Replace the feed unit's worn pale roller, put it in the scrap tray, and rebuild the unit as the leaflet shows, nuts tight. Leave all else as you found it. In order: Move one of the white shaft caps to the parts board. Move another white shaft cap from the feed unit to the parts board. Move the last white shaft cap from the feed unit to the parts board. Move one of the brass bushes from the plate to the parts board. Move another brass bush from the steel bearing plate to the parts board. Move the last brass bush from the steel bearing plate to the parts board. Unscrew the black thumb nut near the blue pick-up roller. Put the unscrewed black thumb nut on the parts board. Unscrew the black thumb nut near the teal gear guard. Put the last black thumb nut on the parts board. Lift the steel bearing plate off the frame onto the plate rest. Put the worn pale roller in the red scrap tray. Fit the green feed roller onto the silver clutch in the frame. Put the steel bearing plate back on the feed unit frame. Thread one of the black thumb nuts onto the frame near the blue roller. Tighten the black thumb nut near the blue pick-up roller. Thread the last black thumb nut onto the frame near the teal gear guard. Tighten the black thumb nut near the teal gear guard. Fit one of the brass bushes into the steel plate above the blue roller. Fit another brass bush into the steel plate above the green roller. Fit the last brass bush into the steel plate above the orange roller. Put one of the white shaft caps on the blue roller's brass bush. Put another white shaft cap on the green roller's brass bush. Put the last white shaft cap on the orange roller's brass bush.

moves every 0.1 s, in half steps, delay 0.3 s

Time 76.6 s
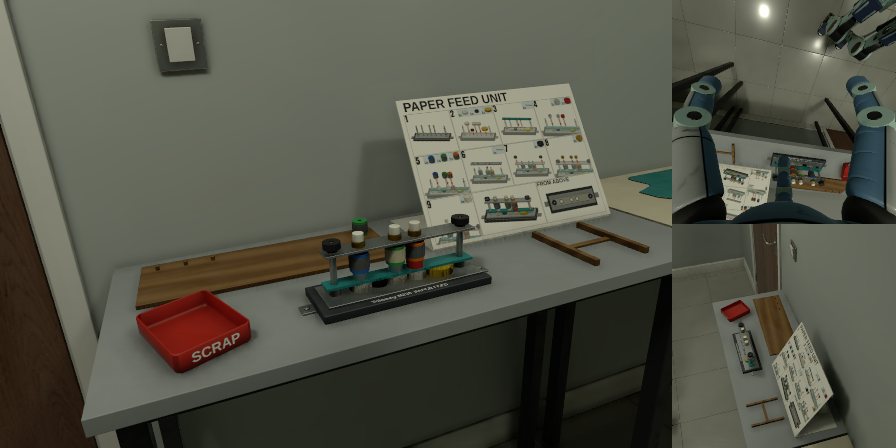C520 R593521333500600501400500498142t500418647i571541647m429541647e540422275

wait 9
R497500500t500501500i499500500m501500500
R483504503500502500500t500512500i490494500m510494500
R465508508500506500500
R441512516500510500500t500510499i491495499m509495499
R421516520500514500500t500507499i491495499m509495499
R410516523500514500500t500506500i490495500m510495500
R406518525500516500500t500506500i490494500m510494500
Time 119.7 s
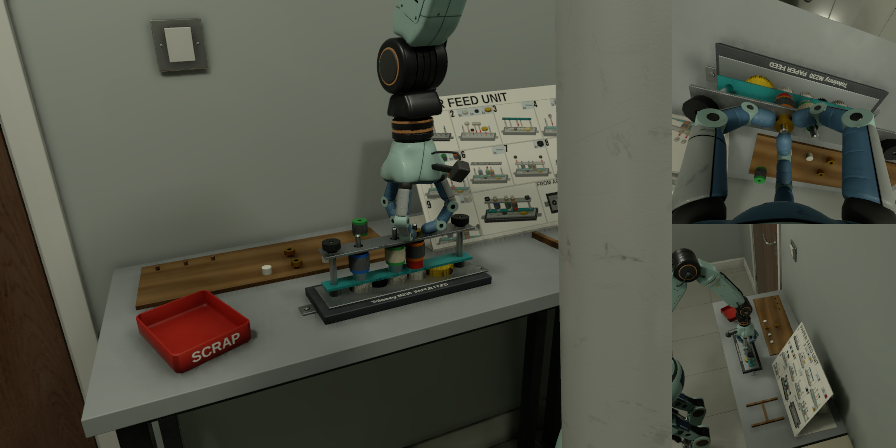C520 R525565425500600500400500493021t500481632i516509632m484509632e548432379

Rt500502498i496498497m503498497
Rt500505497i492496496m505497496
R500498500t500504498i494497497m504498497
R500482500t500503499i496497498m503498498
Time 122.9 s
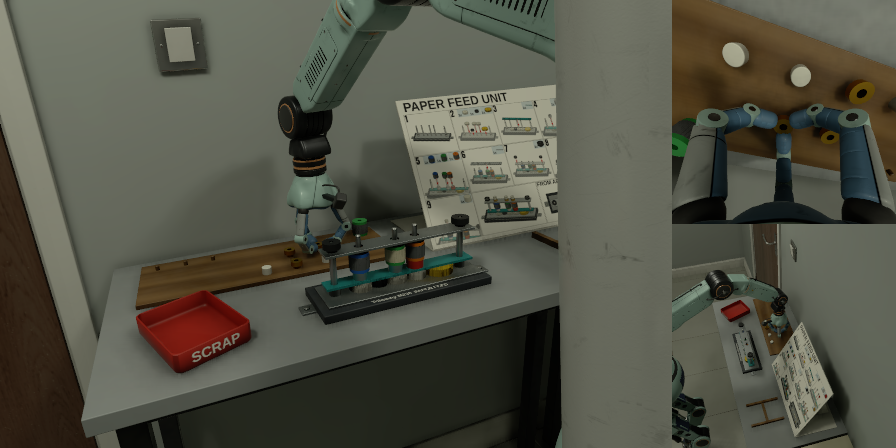C520 R484583463500600500400500493016t500483632i514507631m486507631e525473403

R500498500500496500500t500495500i504502500m496503500
R500494500500496500500t500494500i505503500m495503500
R500486500t500496501i504503501m496502501
R500476500
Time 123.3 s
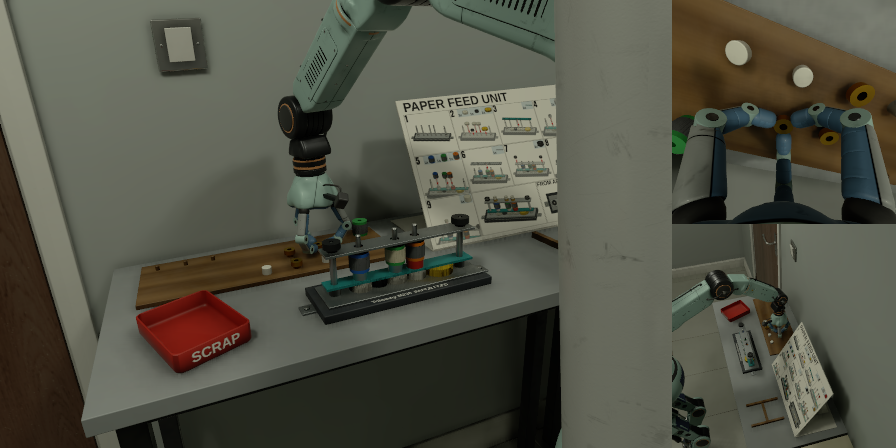C520 R484583463500600500401500489020t500481632i516509632m484509631e525473403

R500464500m499501501
R500458500
R500464500
R500474500
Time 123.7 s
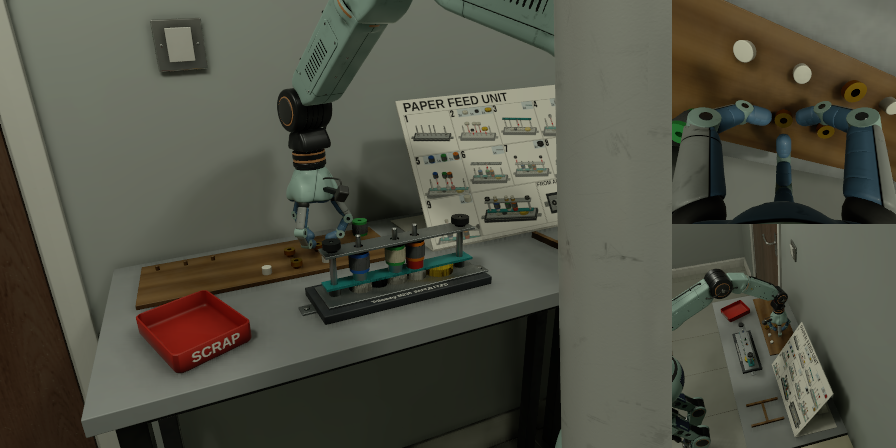C520 R484579463500600500401500487030t500476633i520512632m480511632e525471402

R500486500
hold
hold
hold
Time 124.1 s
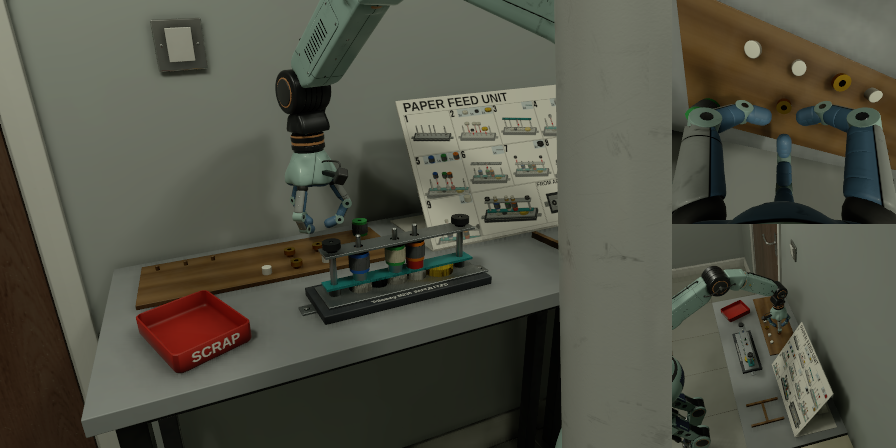C520 R484572463500600500401500488031t500476633i520512632m480511632e526467400

Rt500498502i502501502m498501502
Rt500486511i513507511m487508511
Rt500465516i531518516m469518516
Rt500453512i544525512m456525512
Rt500457503i538522503m462522503
Rm477513498
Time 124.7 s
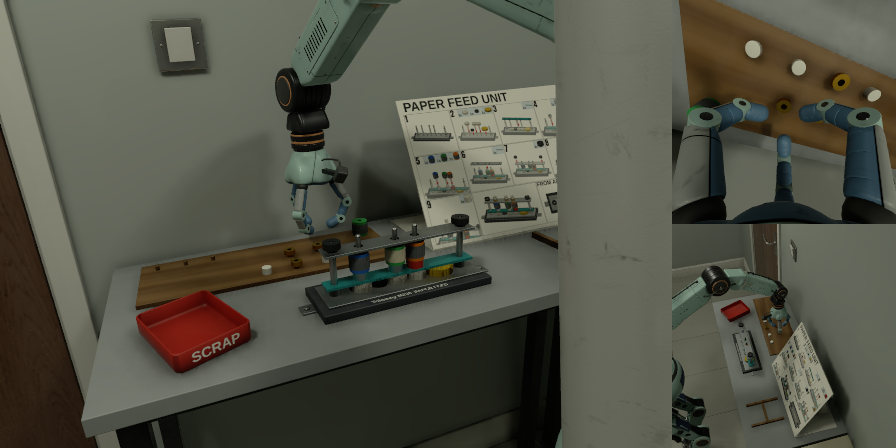C520 R484572463500600500401500488047t500468640i527516640m473516640e526467400

hold
hold
hold
R501492487500526500500t500512500i490494500m510494500
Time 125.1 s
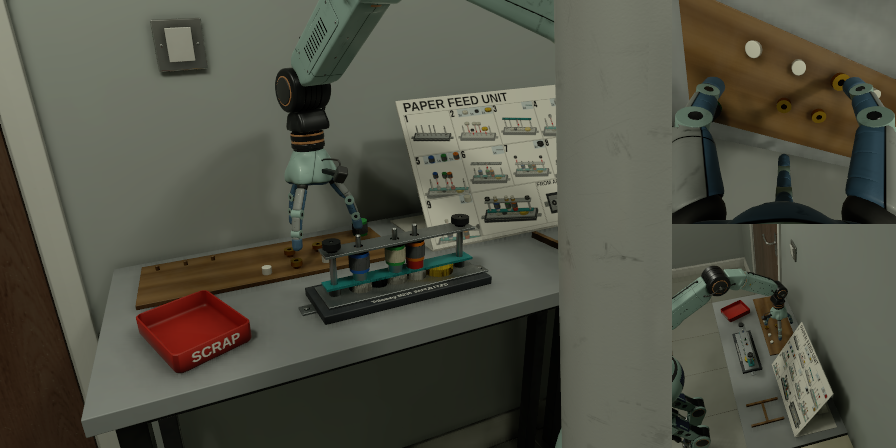C520 R484572463500600500401500488142t500420647i569540647m431540647e526467400

R503484473500552500500
R506480464500566500500t500510499i490494499m509495499
R504480463500570500500t500506499i491495499m508495499
R504478463500572500500t500506500i490494500m509495500
R506478462500574500500t500505500i489494500m510494500
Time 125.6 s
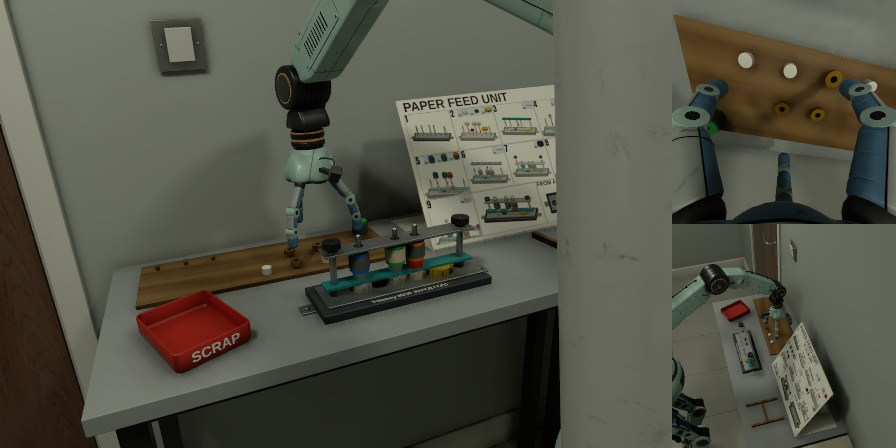C520 R485570460500600500400500507128t500428648i562536647m437536647e527463398

R506480462500574500500t500506500i489494500m510494500
R506480462500572500500t500507500i489494500m510494500
R504478463499574501500t500508500i489494500m510494500
R504478463499574501500t500509500i489494500m510494500
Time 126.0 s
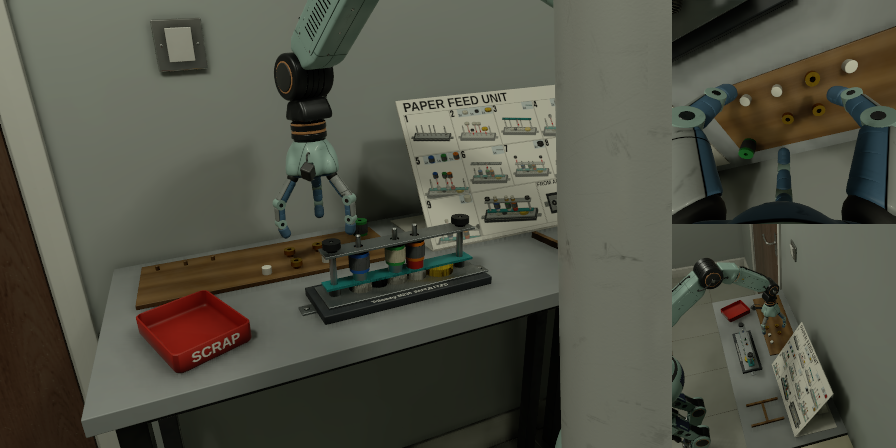C520 R486566452500600500418500558107t500436647i551529646m447530647e528455393

R506478462500574500500t500509500i490494500m510494500
R506478462500574500500t500509500i490494500m511494500
R506478462500572500500t500509500i490494500m511494500
R506478462500574500500t500512500i490494500m511494500
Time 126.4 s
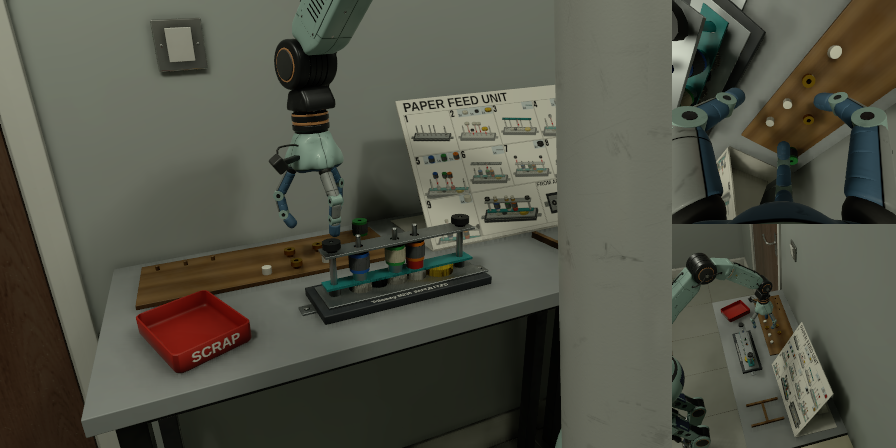C520 R487561443500600500461500592081t500445647i538522646m459523647e530448388

R504478463500574500500t500512500i496498500m506497500
R504478463499574499500t500512500i496498500m505497500
R506480462497572500500t500513500m504498500
R506478462500574500500t500503499i495497499m505497499
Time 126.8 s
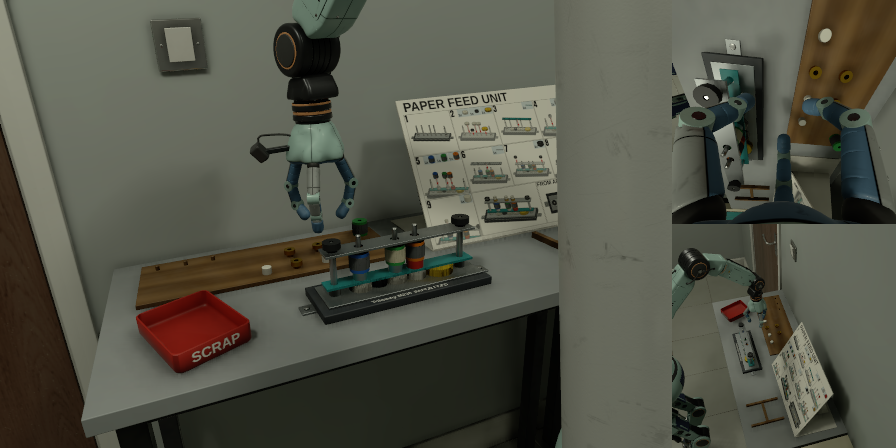C520 R489556435500600501516499599055t500457647i527515647m472516647e533441382

R506478462500574500500t500504500i499499500m502499500
R506480462500574500500t500503499i497498499m504498499
R504480463500576500500t500508498i494496497m507496497
R504482463500580500500t500501500i499500500m501500500
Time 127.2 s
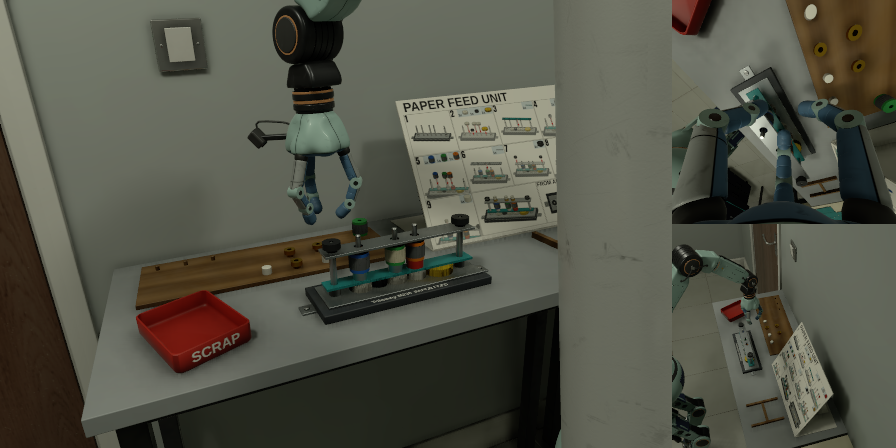C520 R490552427500600500566500575038t500471647i523513646m477513647e536435376

R506494467500584500500t500500501i503502501m497502501
R503506473500586500500
R501518482500586500500
R502528489500580500500
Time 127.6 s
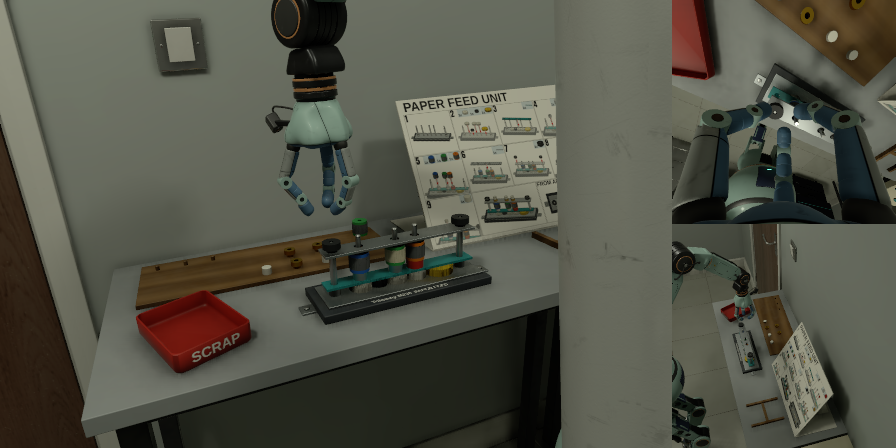C520 R492547418500600500597500526028t500476645i518510645m482510645e539430370

R503528494500550500500
R501524499500520500500
R500520500
R500520500
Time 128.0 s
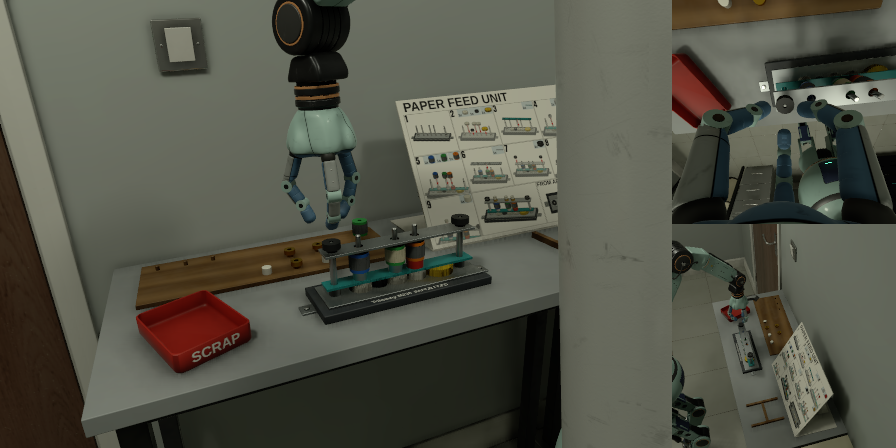C520 R492551414500600500593500464035t500474647i522513646m478513647e538430369

R500520500
R500522500
R500520500
R500518500
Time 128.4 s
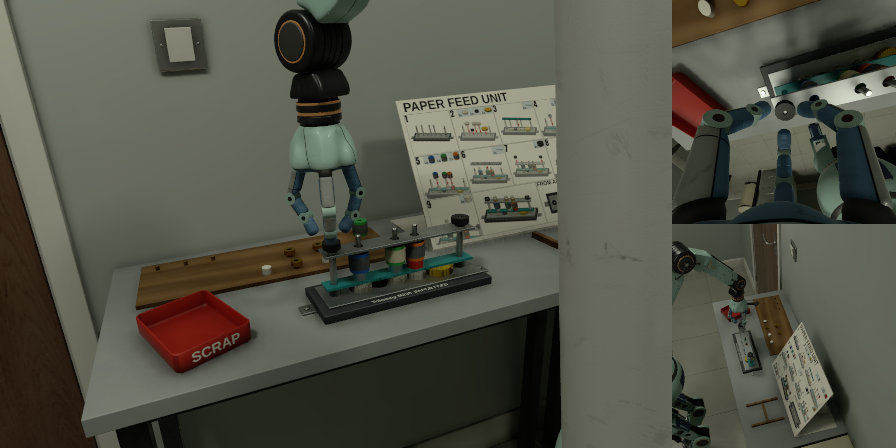C520 R493556414500600500590500456036t500474647i522513646m478513647e537432371

hold
hold
R500500500
hold
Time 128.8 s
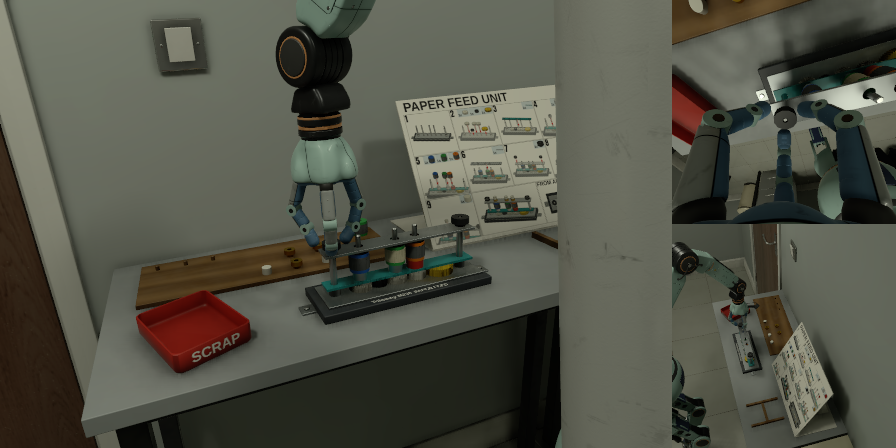C520 R492560414500600500590500456036t500474647i522513646m478513647e535434373

Rt500506500i497498500m504497500
R501500499500498500500
R503500497499494501500t500506500i496498500m504497500
R503500497499494501500t500506500i496498500m505497500
R501500499500494500500t500500499i496498500
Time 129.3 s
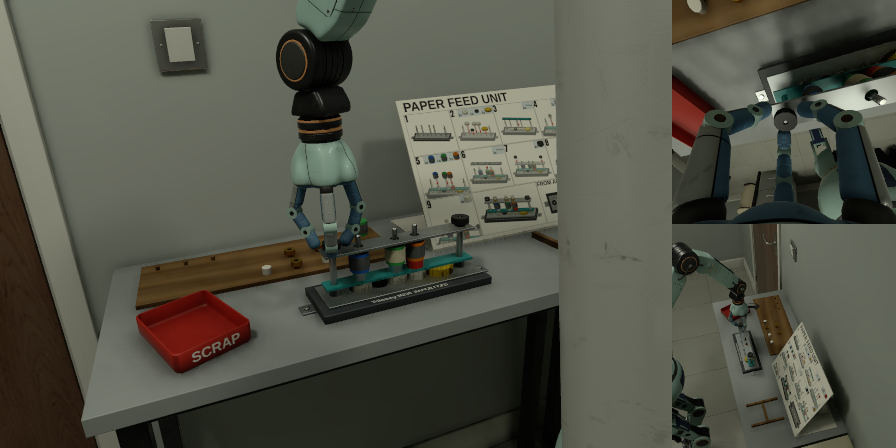C520 R492561414500600500590500456032t500477647i521513646m479512647e535434373

R500500500500490500500t500500499i496498500m502499500
R500500500500480500500t500505498i497498499m504498498
R500500500500444500500t500511496i491494495m510495494
R500500500500406500500t500516494i486491492m517492491
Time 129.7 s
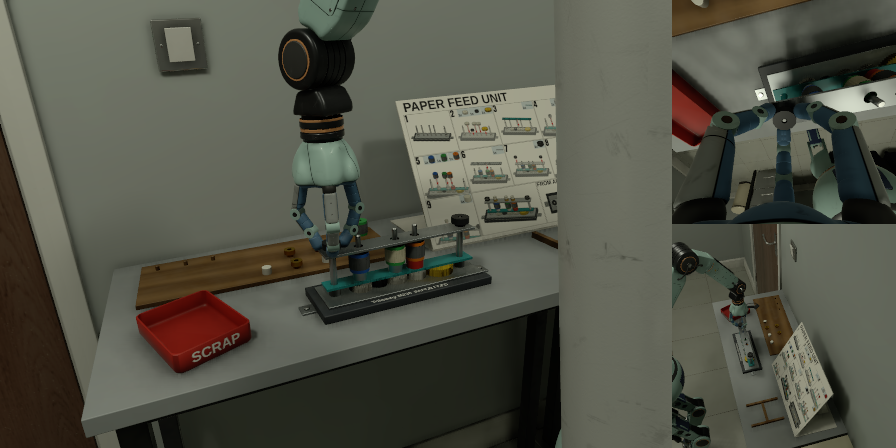C520 R493560413500600500592500461025t500480647i518511647m483509647e535433373

R500500500499388499500i485490491m517491491
R500500500499384499500
R500500500500384500500
R500500500500386500500i486489492
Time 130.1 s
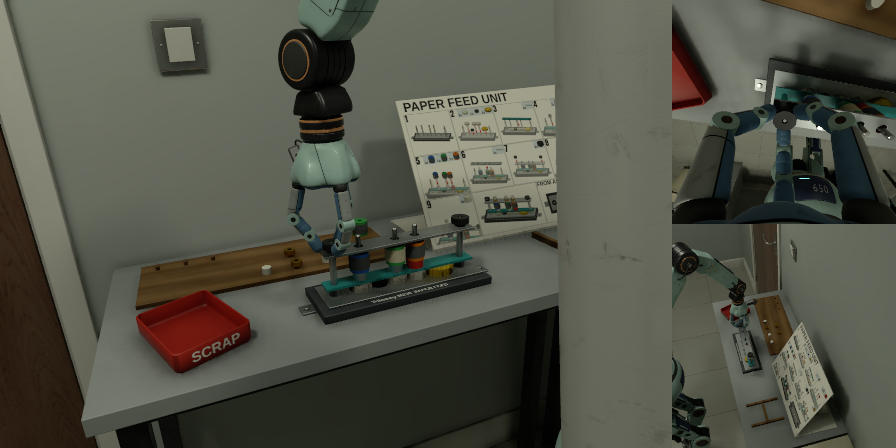C520 R493560413500600500599500510022t500482647i517511646m484509646e535433373

R500498500500386500500
R500498500499384501500
R500500500499384501500
R500500500500386500500
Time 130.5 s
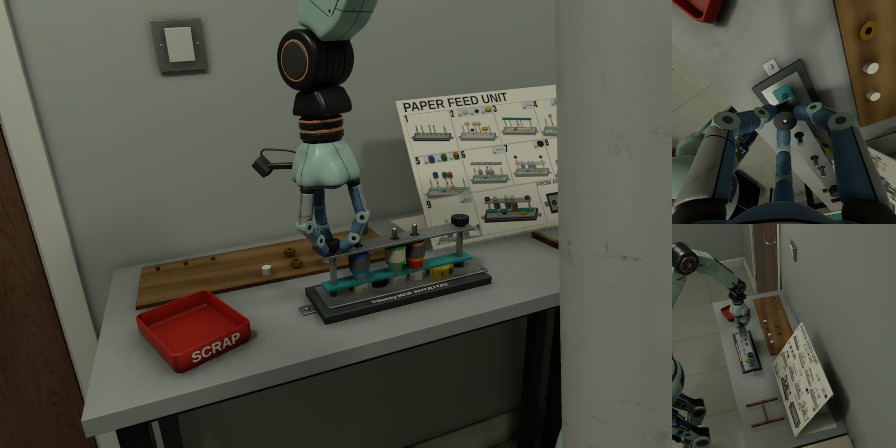C520 R493560413500600500556500583021t500482647i516511646m484509646e535434373

R499500501500382500500
R497498500500384500500
R499500499500386500500m518492491
R499500499499384499500
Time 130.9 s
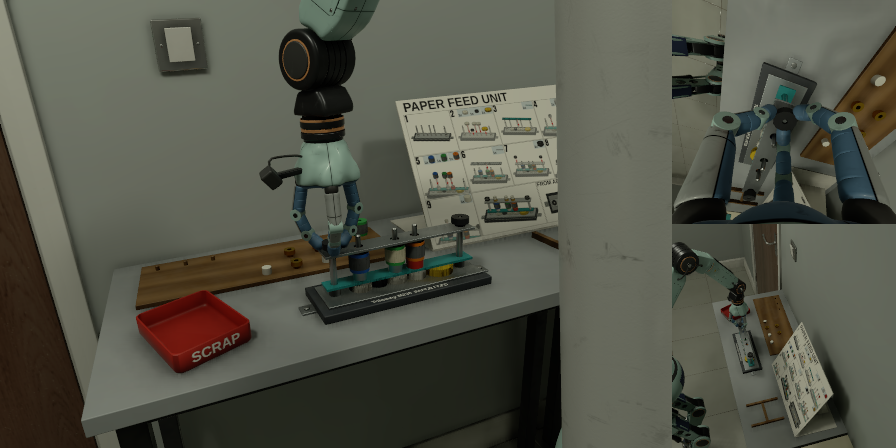C520 R493560413500600500473500596021t500482647i516511646m483509646e535433373

R499500499499384499500
R499500499500386500500
R499498499500386500500
R499498499500384500500
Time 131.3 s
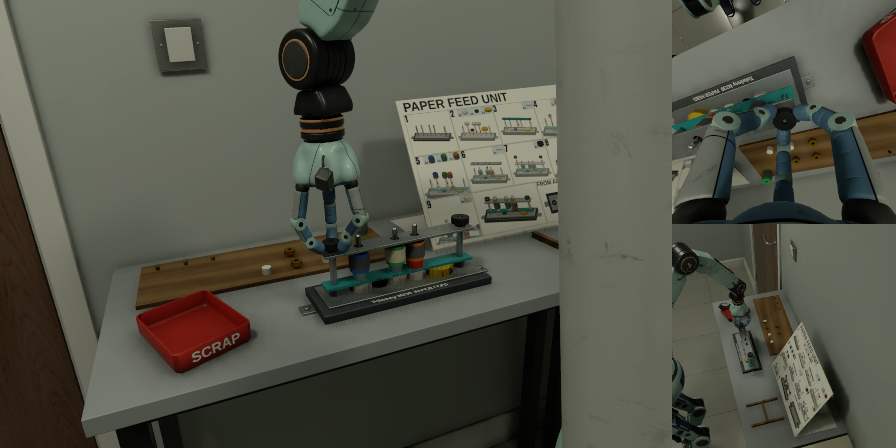C520 R493560414500600500409500541021t500482647i516511646m483509647e535433373

R499500499499384499500
R500500497499384499500
R500500497500384500500
R500500497499386501500
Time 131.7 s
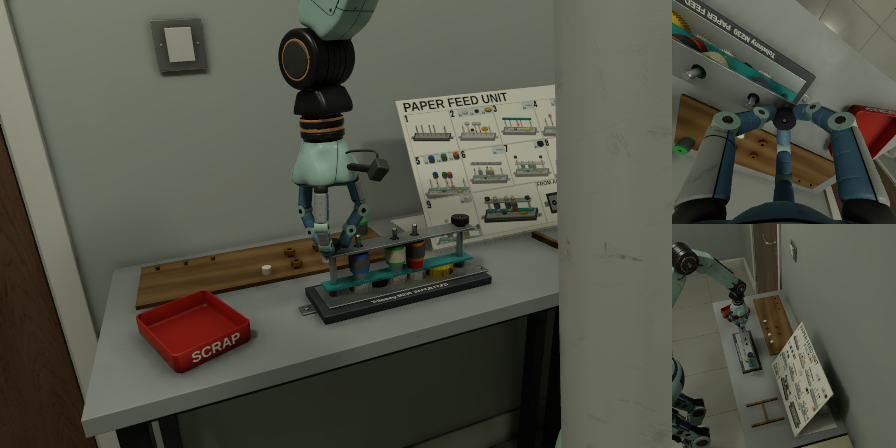C520 R493560414500600500410500457021t500482647i517510646m484509646e535433373

R500498497499386499500i486489492
R500500497499386499500
R500500497500384500500
R501498499500392500500
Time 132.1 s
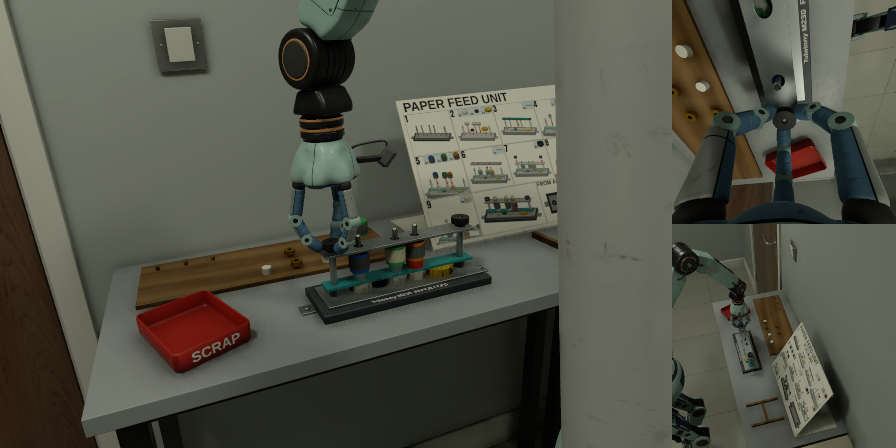C520 R493560414500600500475500403021t500482647i517510646m484509646e535433373

R501500499499432499500
R501500499
hold
hold
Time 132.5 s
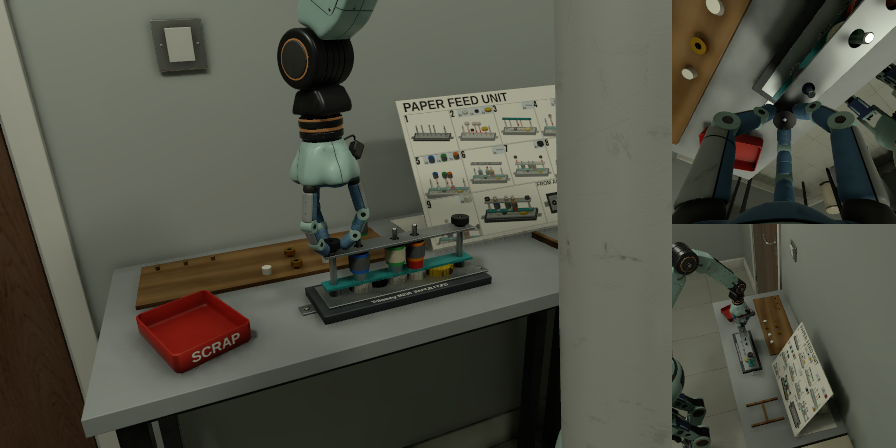C520 R493560414500600500552500415021t500482647i517510646m485509646e535433373

R501498499500504500500t500507497i492495496m508495496
R501498499500508500500t500501500i499500500m501500500
R501496499500516500500t500498500i502501500m498501500
R501496499500532500500t500496500i503502500m496502500
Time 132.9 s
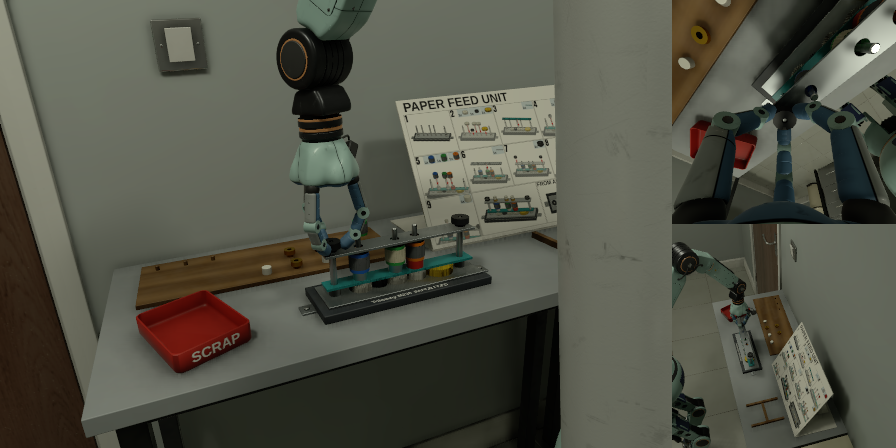C520 R493560413500600500556500417021t500482647i517510646m485509646e535434373

R500496500500566500500t500494499i505503499m495503499
R500498500500596500500i503503500
R500500500501610501500i501501500
R500500500501614501500t500500499
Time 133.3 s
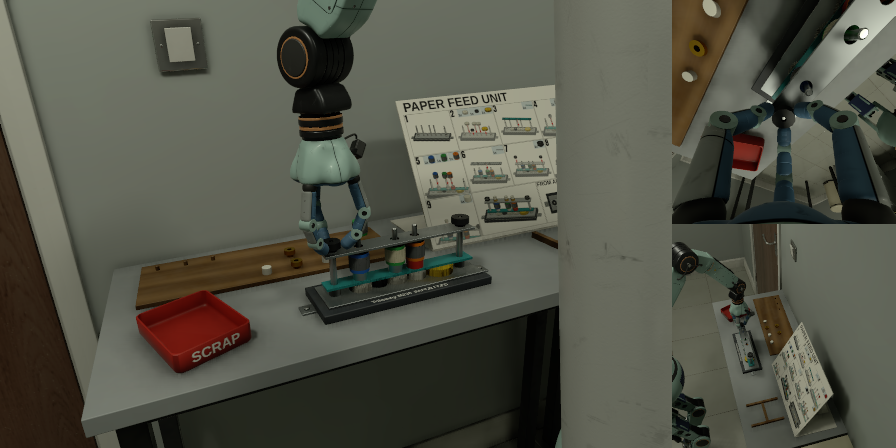C520 R493560413500600500538500408028t500477647i520511647m482511647e535433373

R499500501500614500500t500501500m499500501
R499500501500612500500
R500500500500612500500
R500500500500614500500
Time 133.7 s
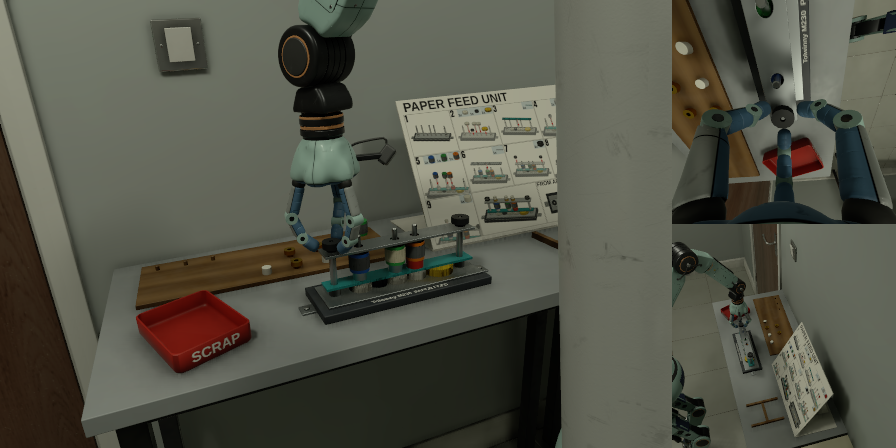C520 R493559413500600500458500409035t500474646i522513646m479513646e535433373

R500500500500612500500
R500500500500614500500
R500500500500614500500
R500500500500612500500
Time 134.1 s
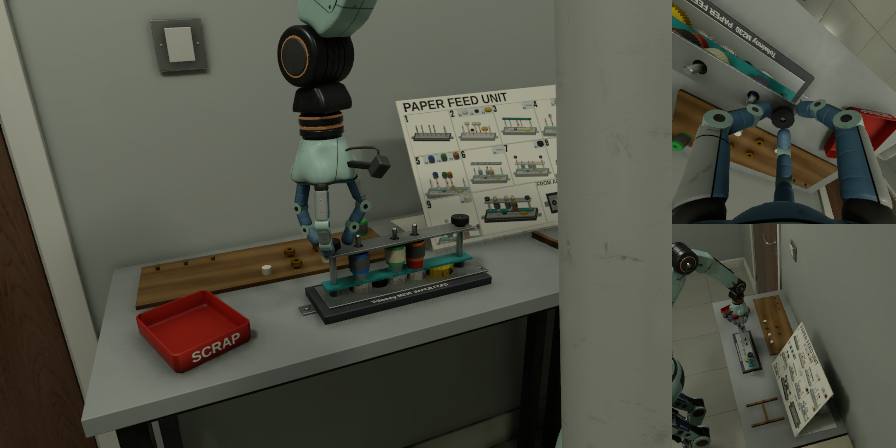C520 R493559413500600500404500472034t500475647i522512646m478513647e535433373

R500500500500614500500
R500500500500614500500
R500500500500614500500
R500500500500614500500
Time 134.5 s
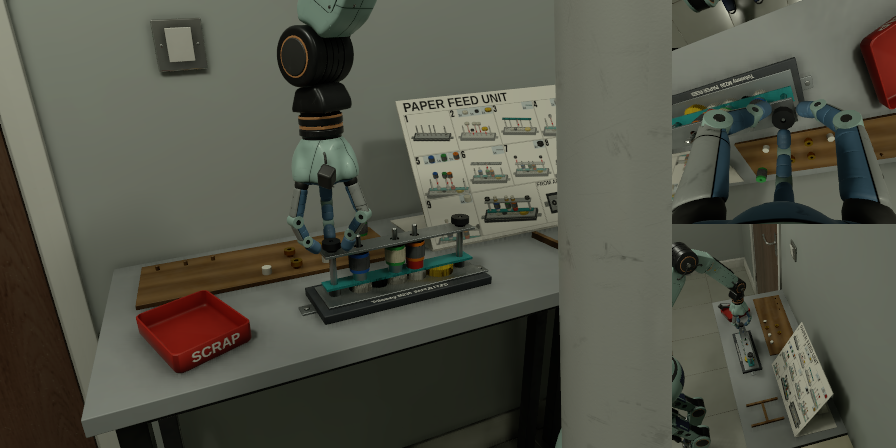C520 R493559413500600500416500555034t500475647i522512646m478513647e535433373

R500500500501612501500
R500500500503614500500
R500500500500612500500
R500500500500612500500
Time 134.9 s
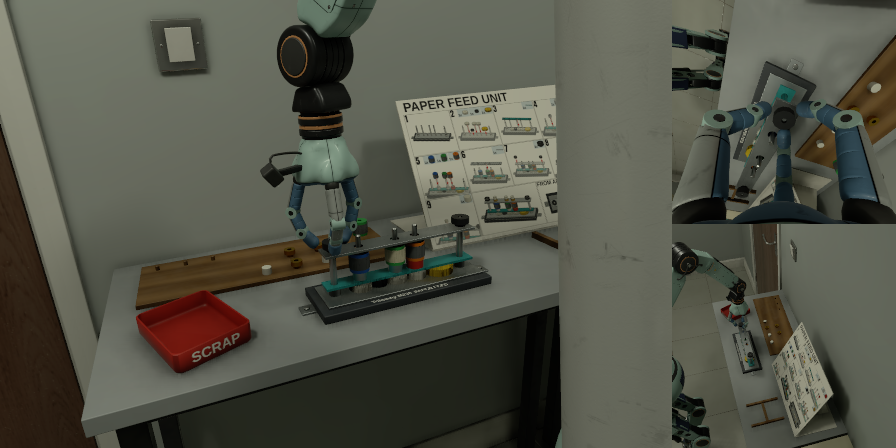C520 R493559413500600500487500599034t500475647i522512646m478513647e535433373

R500500500500614500500
R500500500500614500500
R500500500500612500500
R500500500501614499500
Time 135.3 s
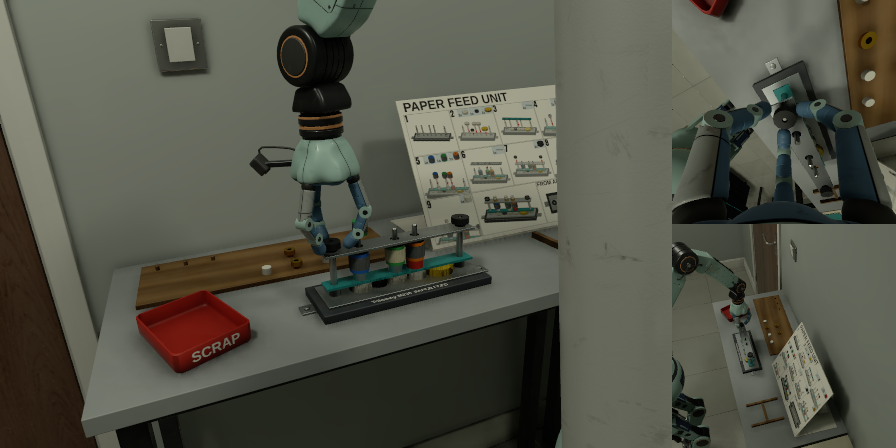C520 R493559413500600500574500567034t500475647i522512646m478513647e535433373

R500504500501614499500
R500506500501606501500
R501504499501566501500
R501500499500522500500
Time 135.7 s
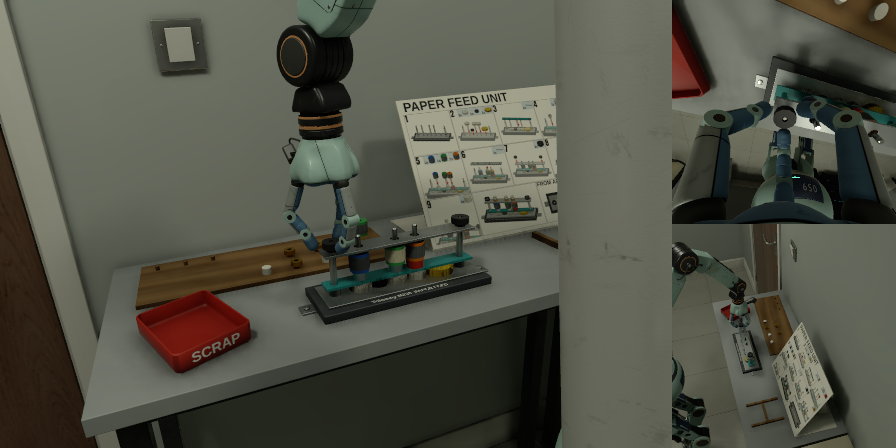C520 R493559413500600500600500498034t500475647i522512646m478513647e535433373

hold
hold
R499500501500498500500t500505500i496498500m505497500
R499500501500494500500
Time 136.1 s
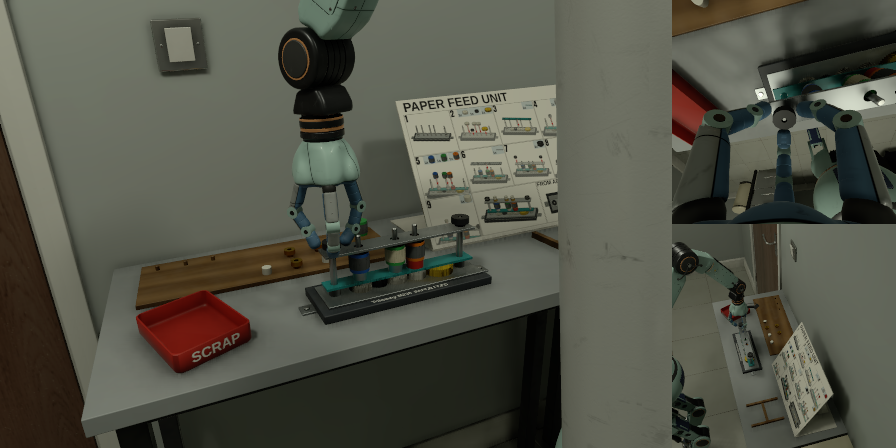C520 R493560413500600500591500459034t500475647i522512646m478513647e535433373

R500500500500490500500t500505500i496498500m505497500
R500500500500482500500t500505500i496498500m505497500
R500500500500446500500t500501500i501500500m505497500
R500500500500406500500t500504498i496497498m505497497
R500500500500388500500t500508496i490493495m512494494
